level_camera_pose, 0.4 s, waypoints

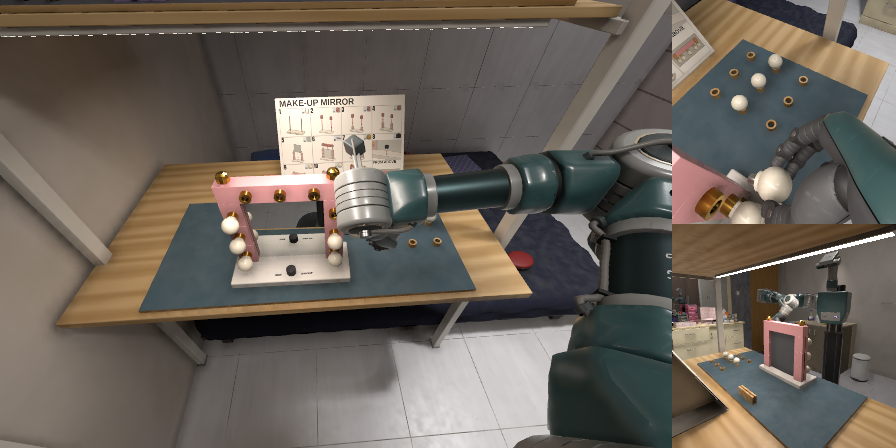R 48 409 392, -40 82 41, 91 29 30, 26, tips 15 22 124, 24 64 125, 6 62 125, -10 42 56, -22 42 51. Base. Head -17 45. Camera 592, 0 71 71, 100 0 0
R512602348460582541591529530026t500500500i500500500m500500500r500500500l500500500 B500500500 E500500

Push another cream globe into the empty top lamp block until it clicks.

R503599343472571565596526513011t501512498i499494499m500495498
